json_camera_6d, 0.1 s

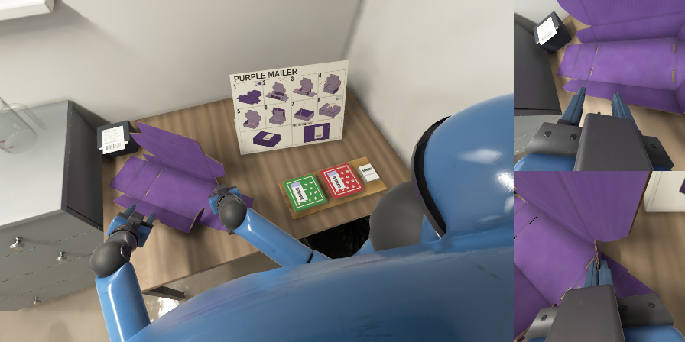R -126 72 856, -29 -18 94, 91 -37 21, 6. L -349 131 750, -14 -27 95, 86 44 25, 50. Base. Camera 1599, 0 -50 -86
{"right": {"position": [-0.126, 0.072, 0.856], "rotation": [-0.304, -0.912, -0.274, 0.906, -0.366, 0.213], "gripper": 0.006}, "left": {"position": [-0.349, 0.131, 0.750], "rotation": [0.485, -0.859, -0.167, 0.863, 0.438, 0.253], "gripper": 0.050}, "base": [0.000, 0.000, 0.000]}

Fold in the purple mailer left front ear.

{"right": {"position": [-0.127, 0.072, 0.857], "rotation": [-0.306, -0.912, -0.272, 0.905, -0.367, 0.215], "gripper": 0.000}, "left": {"position": [-0.358, 0.129, 0.750], "rotation": [0.719, -0.681, -0.139, 0.692, 0.683, 0.233], "gripper": 0.050}, "base": [0.000, 0.000, 0.000]}
